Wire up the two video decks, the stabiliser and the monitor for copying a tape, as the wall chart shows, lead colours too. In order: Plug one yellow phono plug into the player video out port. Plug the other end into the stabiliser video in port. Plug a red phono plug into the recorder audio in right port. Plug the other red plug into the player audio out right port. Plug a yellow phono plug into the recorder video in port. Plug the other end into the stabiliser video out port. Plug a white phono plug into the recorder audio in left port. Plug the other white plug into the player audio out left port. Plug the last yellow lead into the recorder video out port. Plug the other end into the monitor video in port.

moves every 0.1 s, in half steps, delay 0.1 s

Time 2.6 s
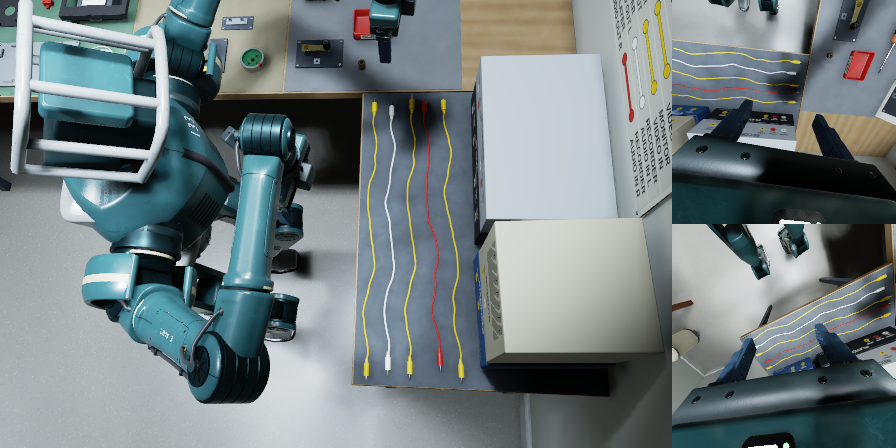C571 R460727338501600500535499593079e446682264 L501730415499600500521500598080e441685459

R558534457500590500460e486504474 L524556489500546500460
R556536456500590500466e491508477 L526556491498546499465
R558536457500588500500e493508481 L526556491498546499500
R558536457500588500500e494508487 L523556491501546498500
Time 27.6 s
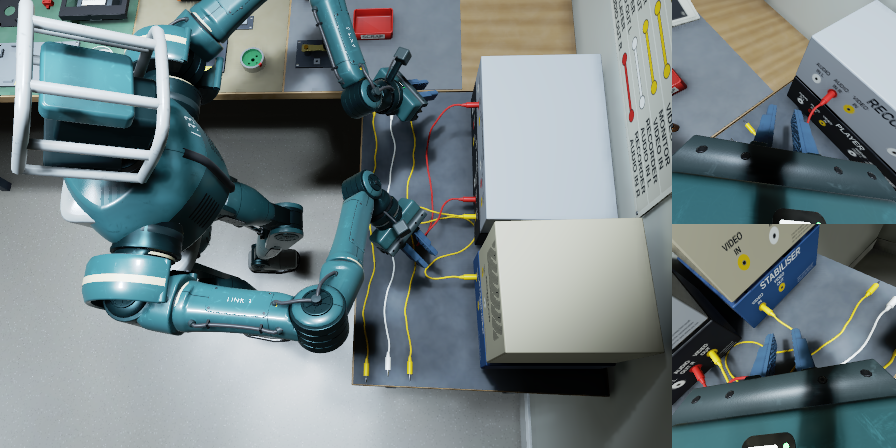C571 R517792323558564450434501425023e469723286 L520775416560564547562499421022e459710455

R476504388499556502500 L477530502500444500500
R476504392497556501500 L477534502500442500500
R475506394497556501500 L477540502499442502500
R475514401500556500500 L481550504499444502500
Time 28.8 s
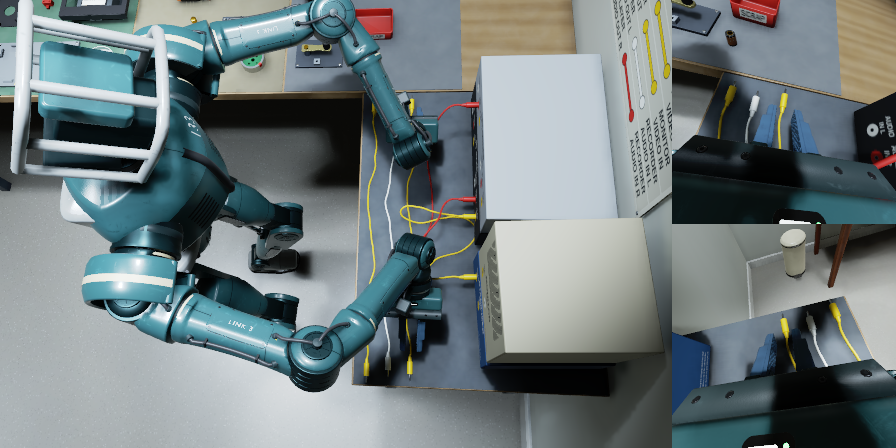C571 R506802282496564423400500505023e466734272 L511803418504564577600500495022e473732432

Le500498500
hold
R500502500
hold
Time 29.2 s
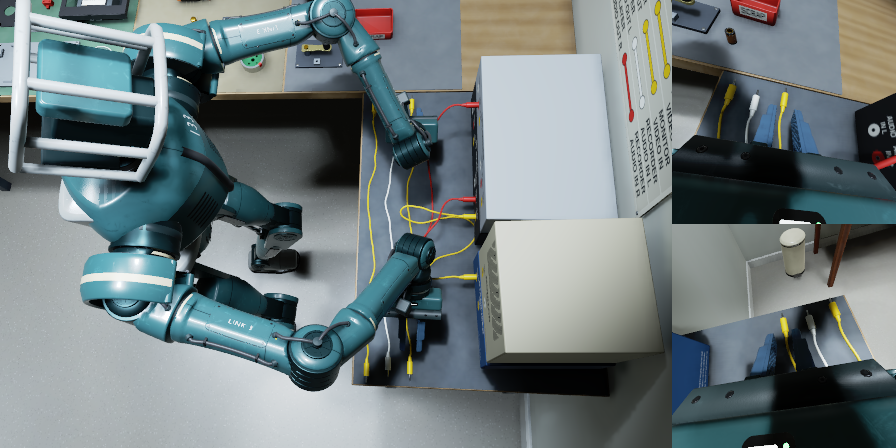C571 R506802282496564423400500506023e466733272 L511803418504565576600500495022e472732432

hold
hold
R499512487500498500500 L503510514
R499524476500496500500 L503522528
R498532467500496500500 L503528536
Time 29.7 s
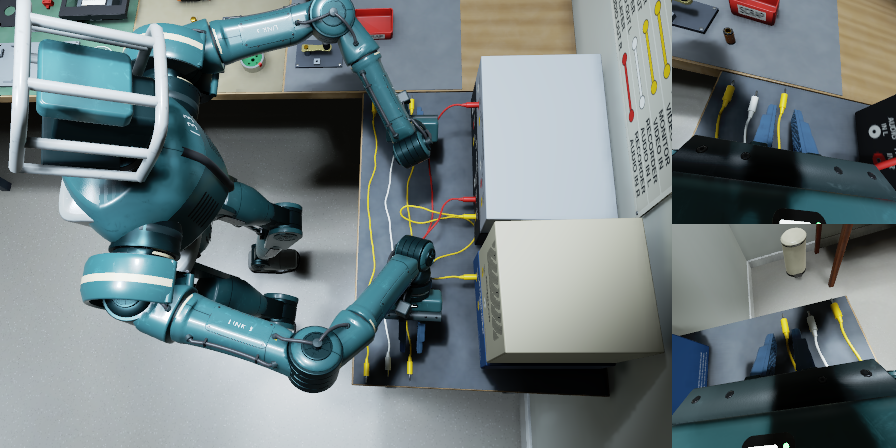C571 R506804280496564423400500505023e466734272 L512804420504565576600500495022e472732432

R499530466 L502528533
R500524471 L500524529
R499516480 L501518520
R501510488 L501510513
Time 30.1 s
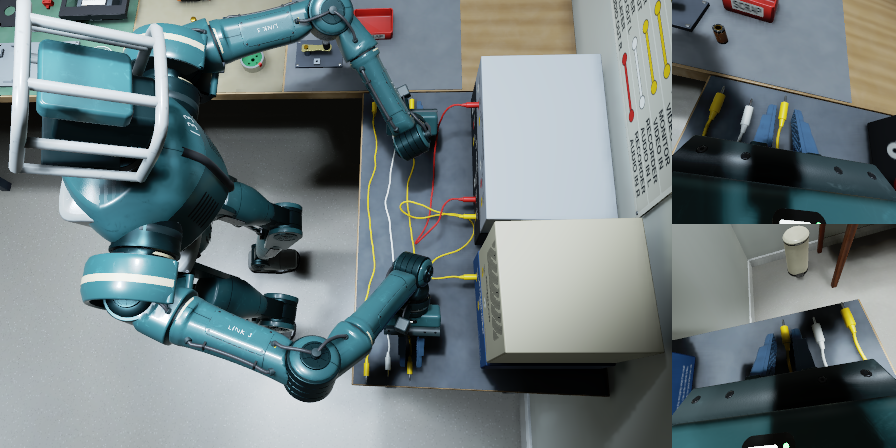C571 R506809274497564423400500503023e464736268 L512810427504565576600500495022e471735436

R500506493 L500506507
hold
hold
R500500500 L500500500
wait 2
R500500500500500500477 L500500500500498500478
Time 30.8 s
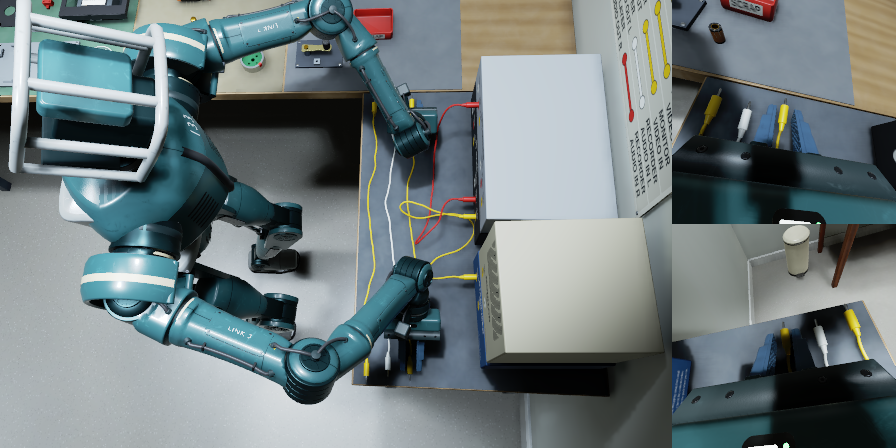C571 R506810273498564423400500503023e464737267 L512811428504565576600500495022e471736437

hold
hold
hold
hold
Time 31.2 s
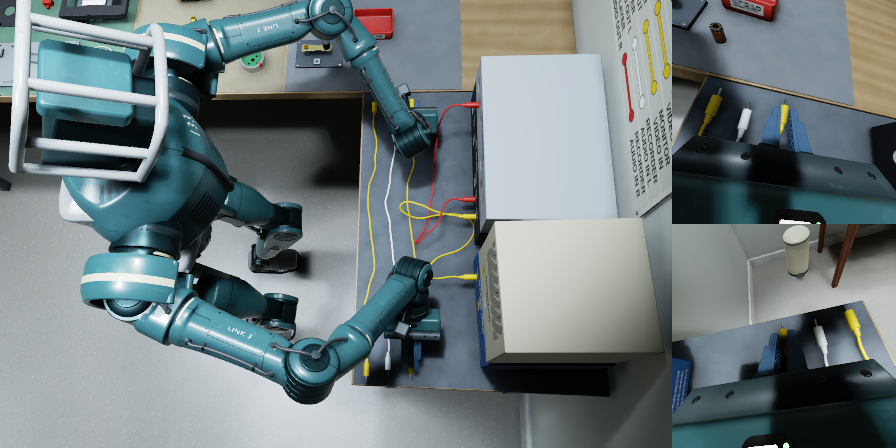C571 R506810273498564423400500503011e464737267 L512811428504565576600500496010e471736437

hold
R501492503500496500500 L501490496500506500500
R503476509500486500500 L502474489500516500500
R509462518500472500500 L506452484500530500500
R515456527500458500500 L510436478502544501500
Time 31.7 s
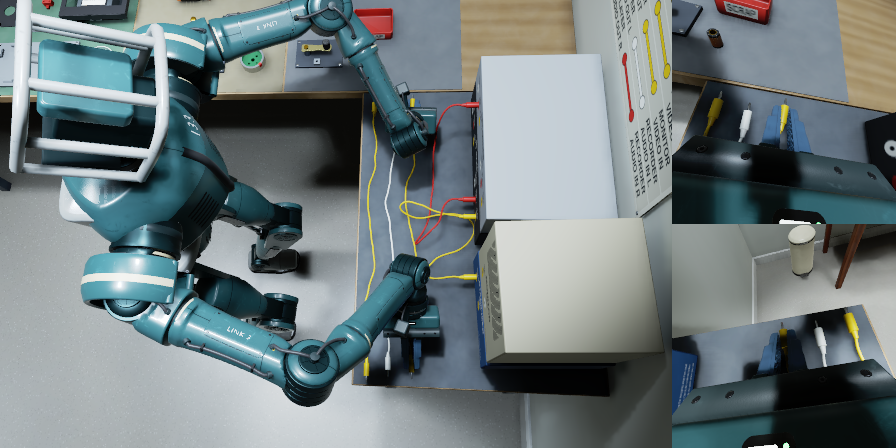C571 R507807274503564423400500496011e464735267 L512807427510565576599500488010e470734438

R520462531500448500500 L513432477502554501500e488438528
R527474532500444500500 L514436476501558498500
R528484533500444500500 L513442480501558498500
R528492533501442498500 L513446480500558500500
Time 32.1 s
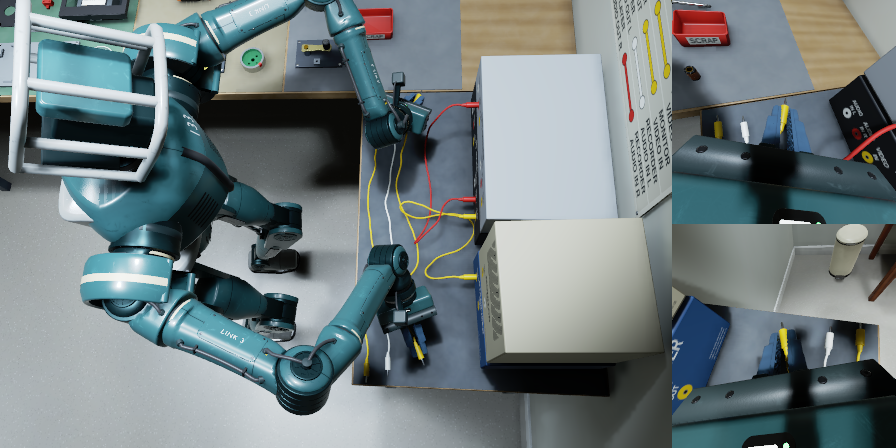C571 R511800281530564430408500460011e463728264 L515794422538564567587500451010e468722444

R529494536503442499500 L513448480500558500500
R527496535500444500500e489476481 L513448477500558500500
R529496536500444500500e489476483 L513452473500558500500
R528496538500444500500e488480482 L515458467500558500500
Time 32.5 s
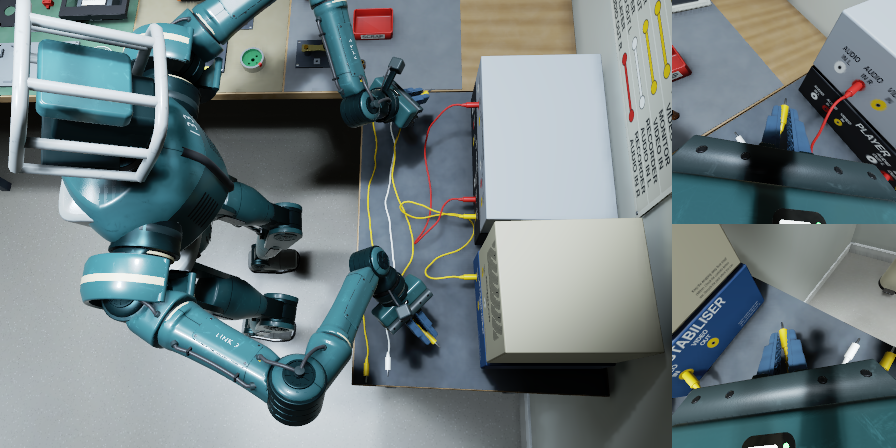C571 R517799288556564448432500427011e461723260 L518783417562564545559500419010e462714454

R528496538501444498500e483484474 L516466458500558500500e464496543
R527498539503444499500e481492471 L519476450501558498500e470506538
R528500541502444501500e479506467 L532486445501556498500
R532506543500444500500e479518467 L554500440500554500500
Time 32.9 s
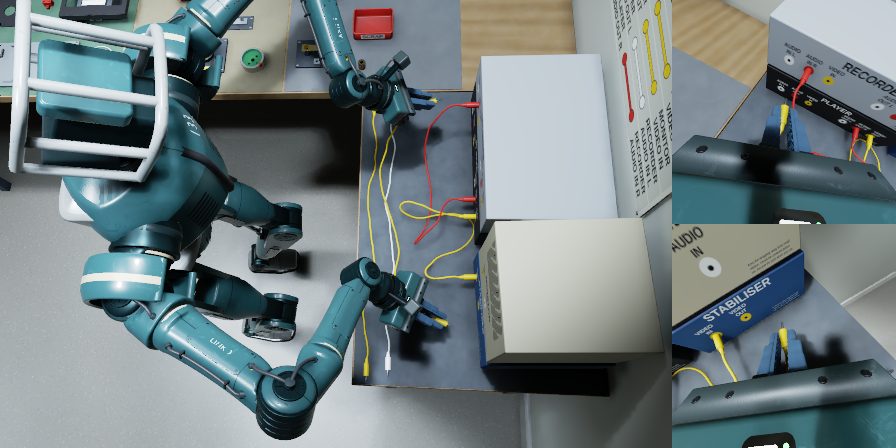C571 R523798297572564475467500406011e458720255 L521777408575564516521500402010e454711462

R535512538501452498500e485526476 L563508448500542500500
R533514527501468498500e493524488 L553512468500524500500
R524512518500482500500e502516501 L534510485500510500500
R512508511500492500500 L519508493
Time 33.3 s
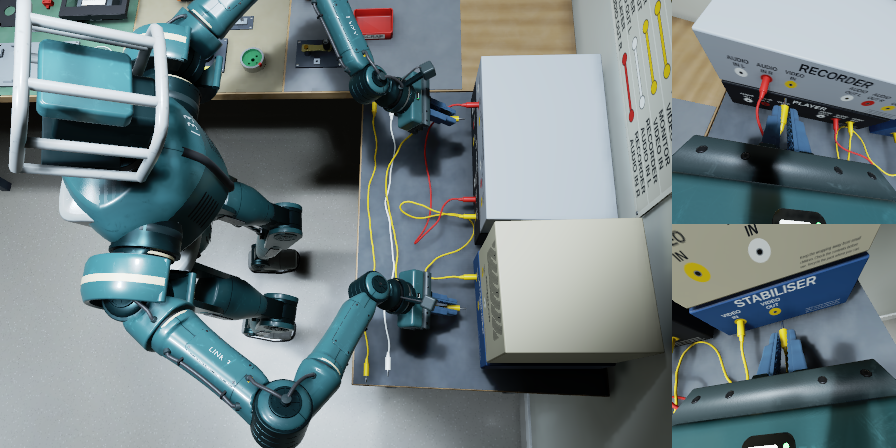C571 R529801303577564497496500400011e455724251 L532778399577564497496500400010e456711460

R508502506500496500500 L511504498
R503502502 L506502499
R502502501
hold
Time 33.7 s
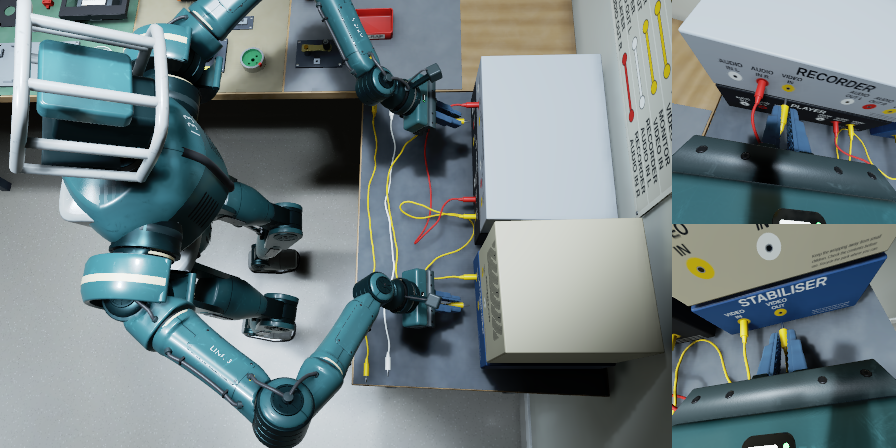C571 R531802305577564499499500400011e455725251 L535779398576564497495500400010e457712459

hold
L500500500
hold
R503500499 L503500499
R510500499500498500500 L510500499
R514500500 L514502497500502500500
R514500500 L516502498
